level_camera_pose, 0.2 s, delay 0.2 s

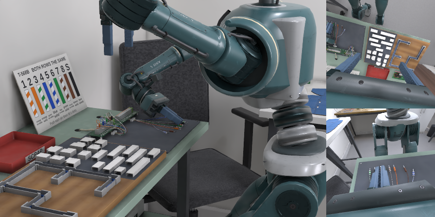R 52 555 1671, 79 48 -39, -36 -16 -92, 3. L -108 250 1338, 0 100 0, -35 0 -94, 110. Base. Camera 1376, 0 29 96, 100 -1 0
R513639668579548461464484408003 L473562585500600500465500406110 B500500500

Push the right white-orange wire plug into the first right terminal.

R510635669572563471473487405000
